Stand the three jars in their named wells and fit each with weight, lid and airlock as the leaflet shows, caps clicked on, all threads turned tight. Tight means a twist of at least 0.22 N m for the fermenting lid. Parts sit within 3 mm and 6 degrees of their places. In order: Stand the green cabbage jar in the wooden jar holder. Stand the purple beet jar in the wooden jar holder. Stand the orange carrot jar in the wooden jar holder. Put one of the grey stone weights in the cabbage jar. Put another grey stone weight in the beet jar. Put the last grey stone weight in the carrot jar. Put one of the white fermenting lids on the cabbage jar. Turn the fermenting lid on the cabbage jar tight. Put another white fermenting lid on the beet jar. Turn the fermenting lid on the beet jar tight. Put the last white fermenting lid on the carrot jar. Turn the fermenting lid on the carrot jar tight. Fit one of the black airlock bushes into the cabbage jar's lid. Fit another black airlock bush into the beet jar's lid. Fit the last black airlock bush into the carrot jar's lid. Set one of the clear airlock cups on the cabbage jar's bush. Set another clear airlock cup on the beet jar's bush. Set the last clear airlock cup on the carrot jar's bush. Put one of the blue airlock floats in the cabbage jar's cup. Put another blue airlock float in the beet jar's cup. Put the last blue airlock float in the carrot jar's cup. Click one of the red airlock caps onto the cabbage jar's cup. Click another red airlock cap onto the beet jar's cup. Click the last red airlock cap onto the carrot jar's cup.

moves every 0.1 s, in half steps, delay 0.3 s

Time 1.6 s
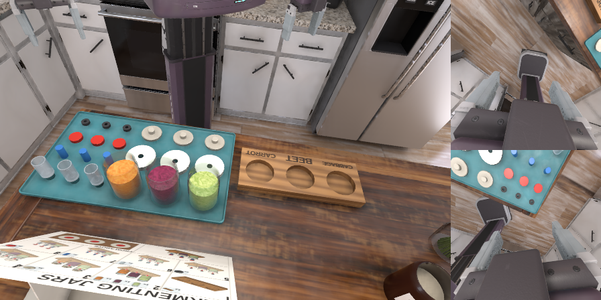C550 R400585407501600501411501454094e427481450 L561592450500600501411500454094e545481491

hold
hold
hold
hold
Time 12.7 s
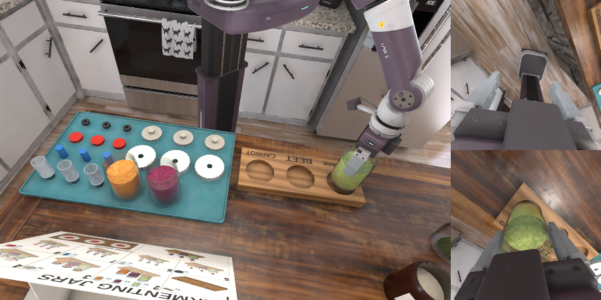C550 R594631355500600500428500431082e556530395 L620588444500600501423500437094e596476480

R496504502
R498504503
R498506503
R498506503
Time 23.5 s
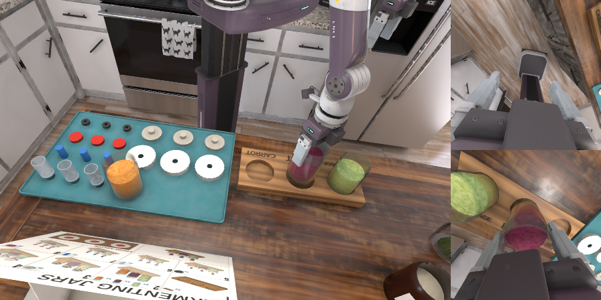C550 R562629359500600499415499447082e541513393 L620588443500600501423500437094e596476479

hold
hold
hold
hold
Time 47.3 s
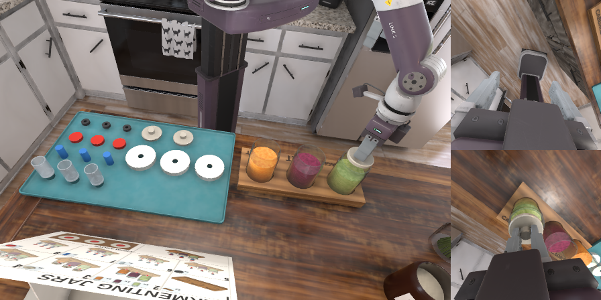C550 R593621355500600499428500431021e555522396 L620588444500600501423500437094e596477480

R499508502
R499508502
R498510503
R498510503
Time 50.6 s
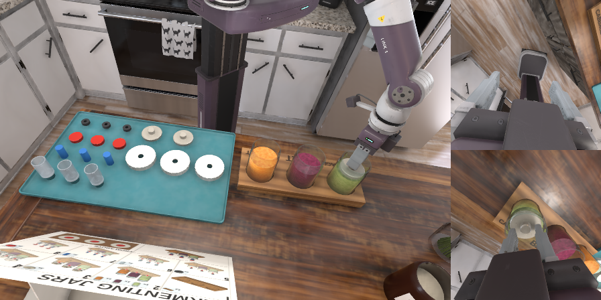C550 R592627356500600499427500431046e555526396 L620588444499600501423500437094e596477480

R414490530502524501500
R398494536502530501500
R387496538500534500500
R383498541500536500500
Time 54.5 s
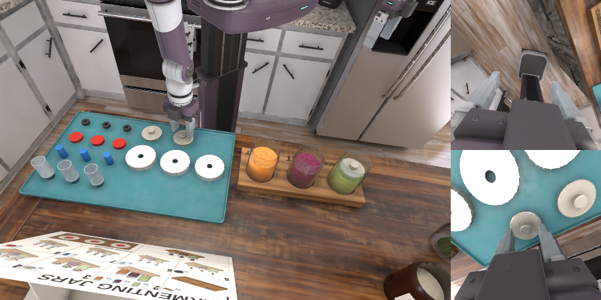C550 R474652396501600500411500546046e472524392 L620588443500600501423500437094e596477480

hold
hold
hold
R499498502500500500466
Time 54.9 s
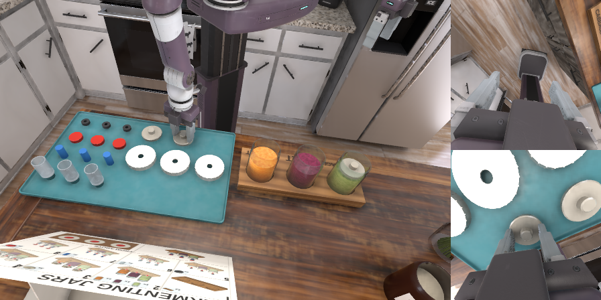C550 R474655396500600500411500546046e472528391 L620588443500600501423500437094e596477480

hold
R501498503
hold
hold
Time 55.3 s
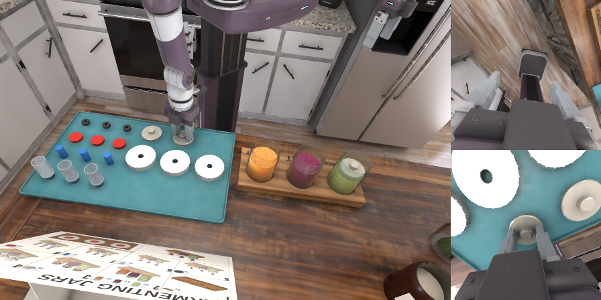C550 R474655396500600500411500546023e472528391 L620588443500600501423500437094e596477480

hold
R501490503
R501480503
R504462501500498500500
R514448497500496500500
R529438492500492500500
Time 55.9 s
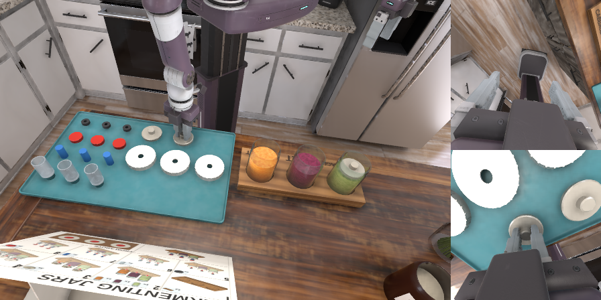C550 R474655396500600500411500546021e472528391 L620588443500600501423500437094e596477480

R543436485500486500500
R563434477500478500500
R579436470501474498500
R595436464501468498500
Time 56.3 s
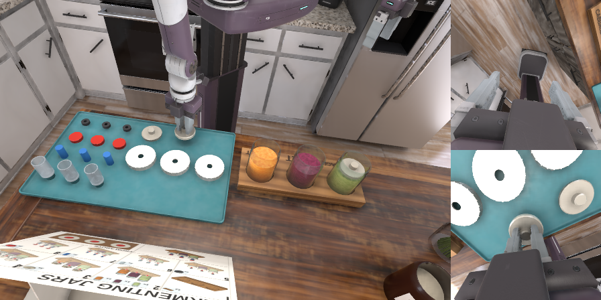C550 R477645395500600500410500543021e476518392 L619588443500600501423500437094e596477480

R606436459499464497500e600440501 Le499500502
R614436457499460497500e600444515
R618438455501460498500e593452530
R618448455500460500500e584470529
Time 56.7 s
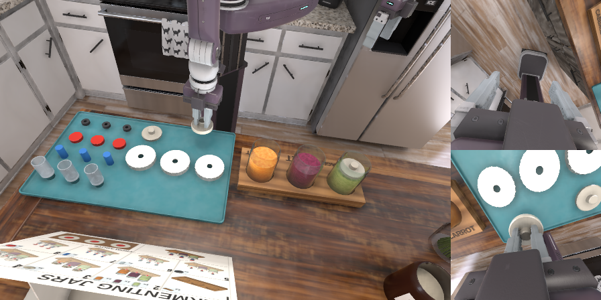C550 R492632388499600500404499526021e494505392 L620588443500600501423500437094e596477480

R620460454499460497500e577486517
R619480456499458497500e571506505
R619494453501458498500e569520497
R616500454501460498500e566528493
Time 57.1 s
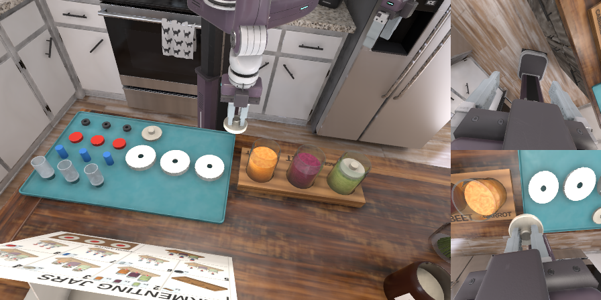C550 R513621380499600500400499502021e513495397 L620588443500600501423500437094e596477480

R614500457499462497500e562532493
R603500462499466497500e554530494
R588500467499470497500e546532492
R570500474499476497500
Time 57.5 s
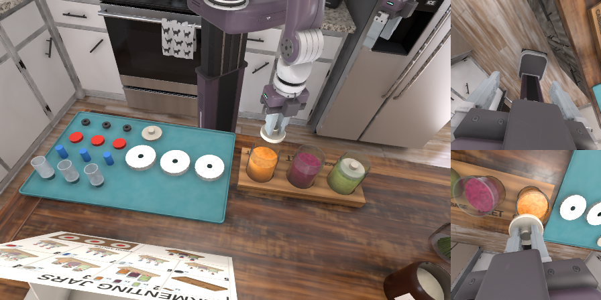C550 R537618370499600501404499473021e528498397 L620588444500600501423500437094e596477480

R554502480498482499500
R535504487498488499500
R519506493498492499500
R507506497
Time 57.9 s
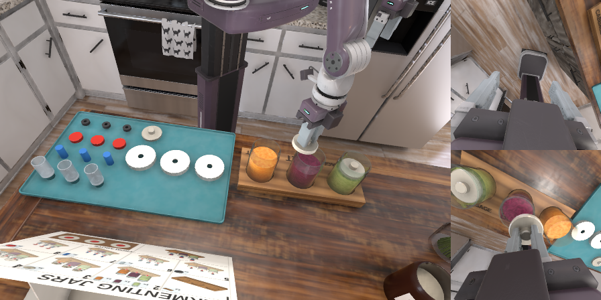C550 R559618362500600501414500450021e537504395 L620588444500600501423500437094e596477480

R502504501
R499502502
hold
hold
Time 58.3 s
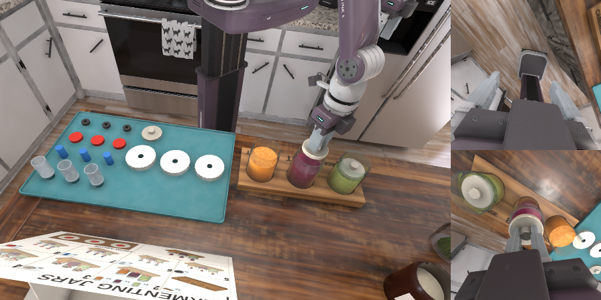C550 R564620359500600500417500444021e540507395 L620588444500600501423500437094e596477480

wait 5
R496500502
R497504501
R499508502
R499508502
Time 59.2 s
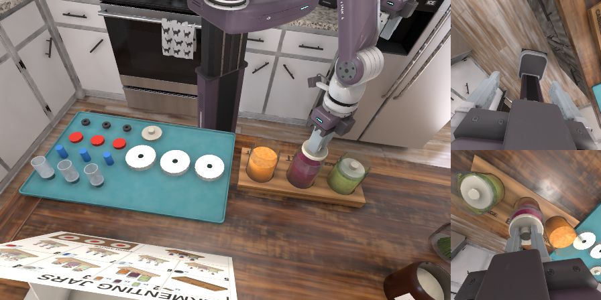C550 R564620359500600500417500444021e540507395 L620588444500600501423500437094e596477480

R498510503
R499510502
R499510502
R499508502
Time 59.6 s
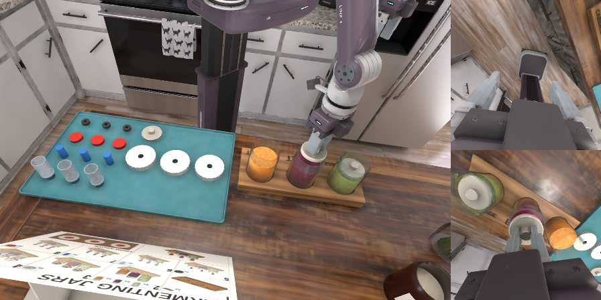C550 R564622359500600500417500444021e541509394 L620588444500600501423500437094e596477480

R499508502
R499508502
R498510503
R498510503
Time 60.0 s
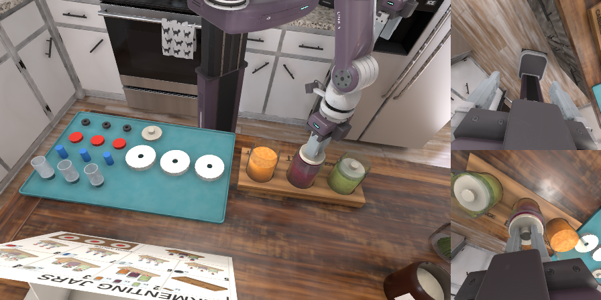C550 R564625359500600500417500444021e541510393 L620588444500600501423500437094e596477480

R499510502
R499508502
R499508502
R499510502
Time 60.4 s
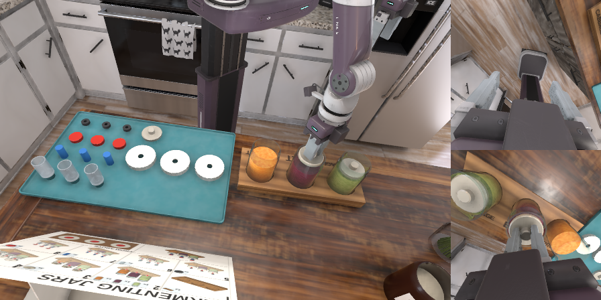C550 R563627359500600500417500444021e541512392 L620588444500600501423500437094e596477480

R499510502
R499510504
R499508504
R499508502
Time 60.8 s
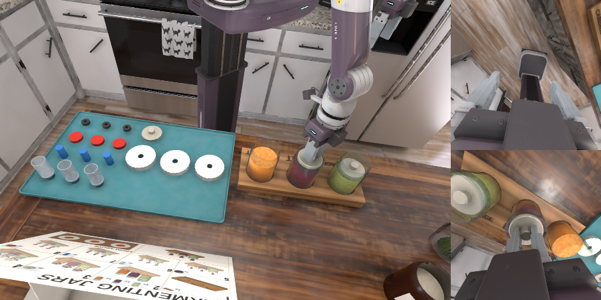C550 R563630359500600500417500444021e542514392 L620588444500600501423500437094e596477480

R499508502
R499510502
R499508502
R499498502
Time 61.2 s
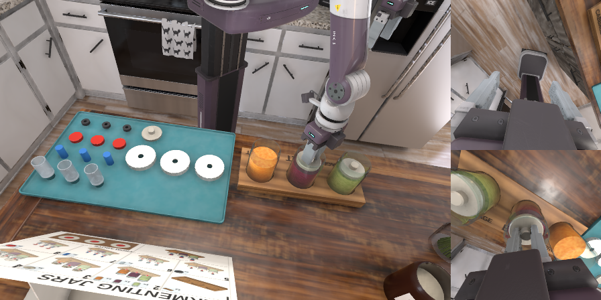C550 R563632359500600500417500444021e542516391 L620588444500600501423500437094e596477480

hold
hold
hold
hold
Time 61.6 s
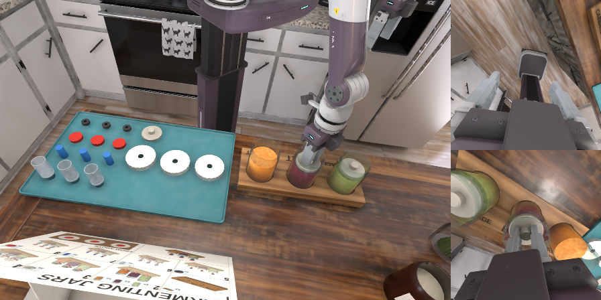C550 R563633359500600500417500444021e542517391 L620588444500600501423500437094e596477480

hold
R499498502500500500510
R499498502500500500508
hold
hold
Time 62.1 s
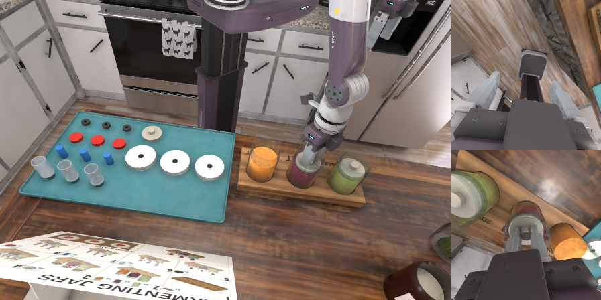C550 R563633359500600500417500444021e542517391 L620588444500600501423500437094e596477480

hold
R499492502
R499482502
R498470503
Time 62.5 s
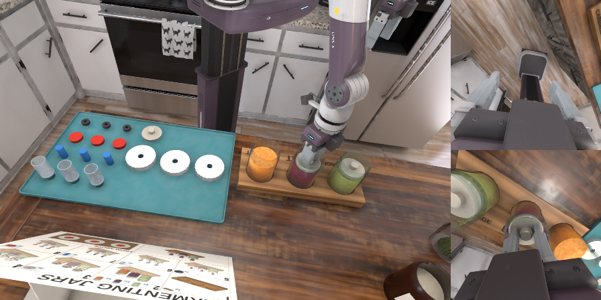C550 R563633359500600500417500444029e542517391 L620588444500600501423500437094e596477480

R494458506500502500517
R486456507500506500500
R471464512500510500500
R453476517500516500500
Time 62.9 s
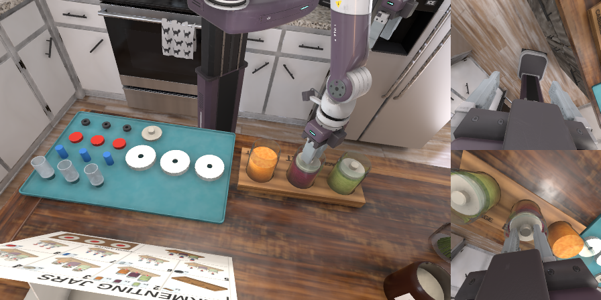C550 R563630359500600500417500444029e542515392 L620588443500600501423500437094e596477480

R435482522500522500500
R418488530500528500500
R403494535500532500500
R391498539502536501500
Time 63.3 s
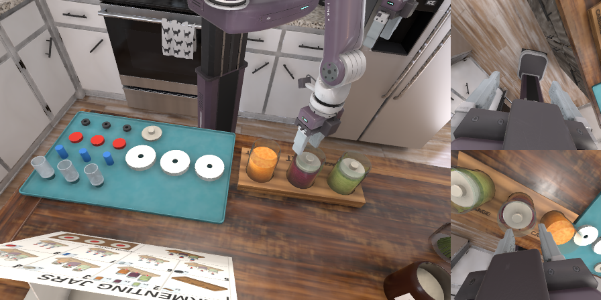C550 R556622362501600500412500452046e538507394 L620588444499600501423500437094e596477480

R383498541502540501500
R380500541502542501500
R379504543501542503500
R381512544501540503500
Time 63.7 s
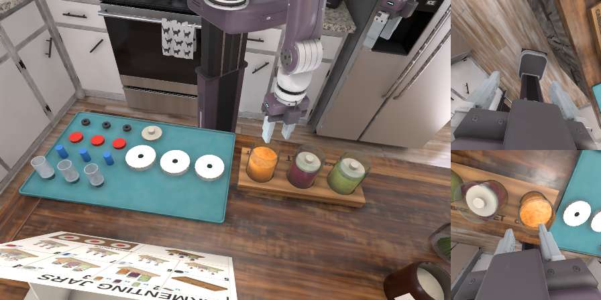C550 R536621369501600500403501475046e527500394 L620588444499600501423500437094e596477480

R381520544499540502500
R379528543501542503500
R379532543502542501500e401524476 Le499500502
R381534544500540500500e392528482
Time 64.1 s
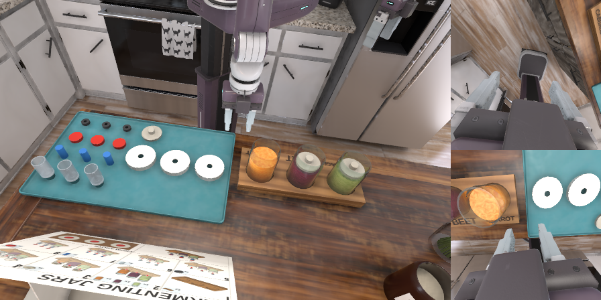C550 R511623377501600500400501504046e511498394 L620588444499600501423500437094e596477480

R381534540500540500500e385532504
R378534540499542502500e386534521
R381532544499542502500e389534528
R389532542501538503500
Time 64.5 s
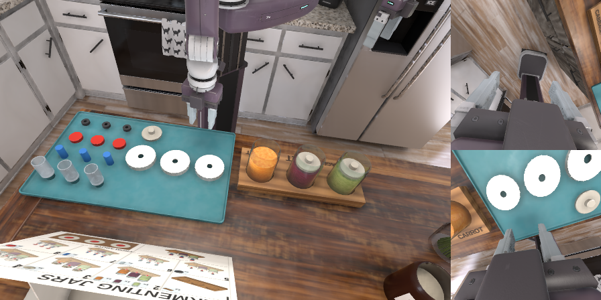C550 R487630386501600500406501533046e490502390 L620588443499600501423500437094e596477480

R398534536501534503500
R414534530499530504500
R430534523499526504500
R450532518499518502500
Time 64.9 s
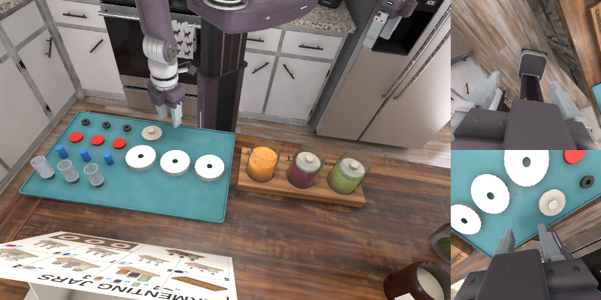C550 R463637395501600500419501559046e467509396 L619588444500600501423500437094e596478481

R467532514499512502500
R483526508
R492516502
R499506502
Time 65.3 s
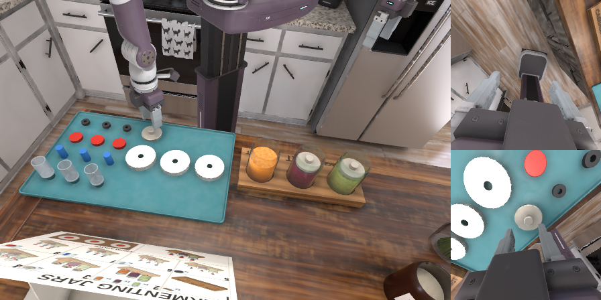C550 R450645399501600500430500571046e454517402 L619588444500600501423500437094e596478481

R501502503500500500500
hold
hold
hold
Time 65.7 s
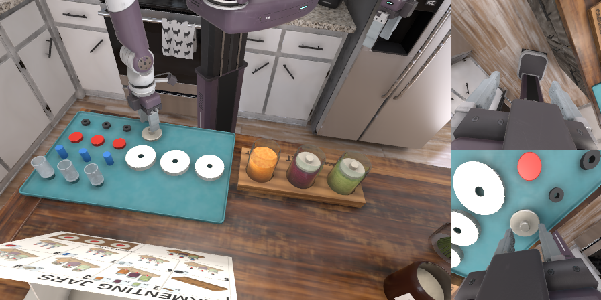C550 R448648400500600500431500572046e451521403 L619588443500600501423500437094e596478481

hold
R502498501
R504498501
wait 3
R500512500
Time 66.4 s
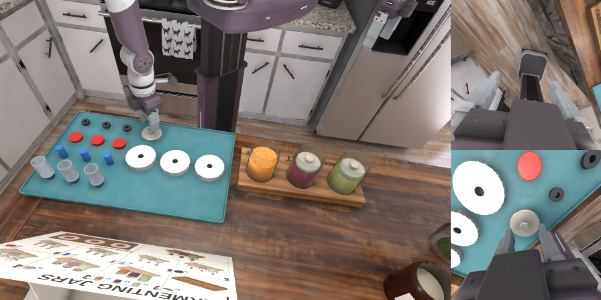C550 R448648399500600500431500572046e451521403 L619588444500600501423500437094e596478481

R498528499
R500534500
R499530502
R501518503
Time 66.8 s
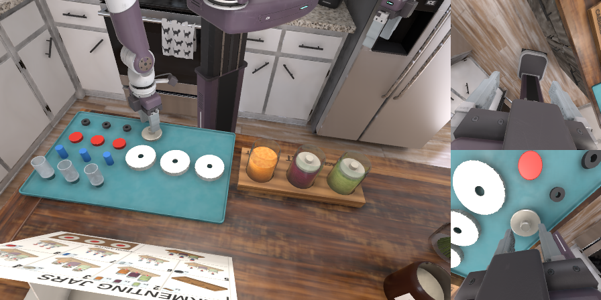C550 R448649399500600500431500572046e451522402 L620588444500600501423500437094e596478481

hold
hold
hold
R502498501500500500466
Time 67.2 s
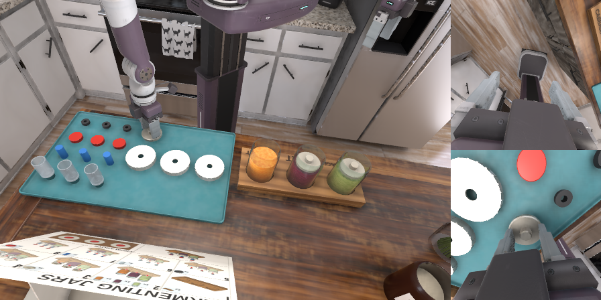C550 R448655399500600500431500572046e450528401 L619588443500600501423500437094e596478481

hold
hold
hold
hold
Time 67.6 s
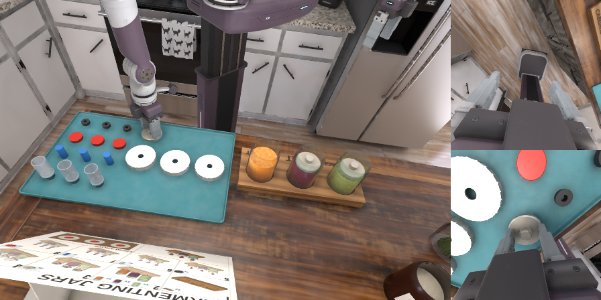C550 R448655399500600500431500572046e450528401 L620588444500600501423500437094e596478481

hold
R501492503
R503484502
R511470498500496500500
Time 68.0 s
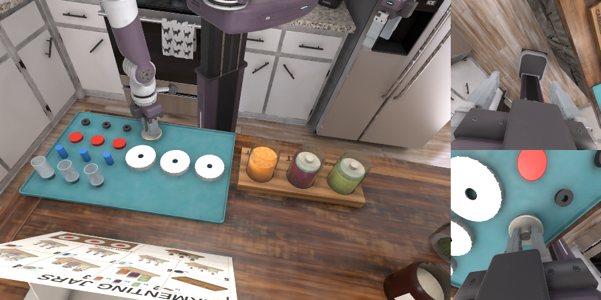C550 R448655399500600500431500572021e450528401 L620588444500600501423500437094e596478481

R524458492500492500500
R541448484500484500500
R557446478500478500500
R575446470500472500500
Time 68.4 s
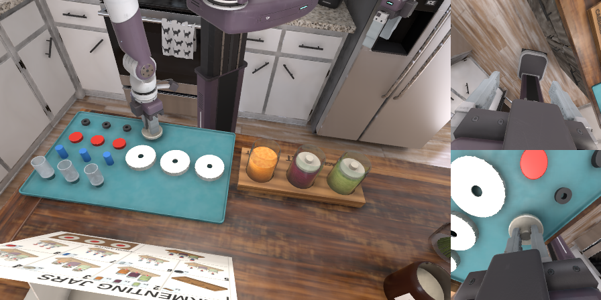C550 R450651398500600500429500571021e451525401 L619588444500600501423500437094e596478481

R591448464500466500500
R604448458499460497500
R612448456499458497500
R615446456499456497500
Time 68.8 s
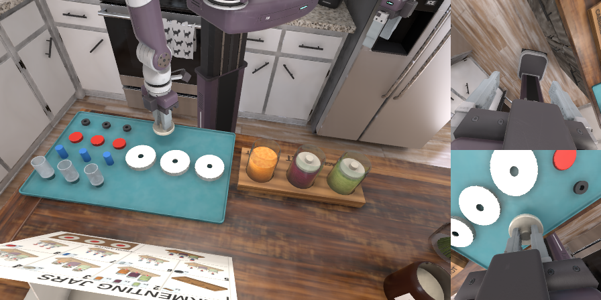C550 R460642394499600500420499560021e462515396 L619588444500600501423500437094e596478481

R617446457501456498500
R615446456500454500500
R615450456500454500500
R617456457498456499500
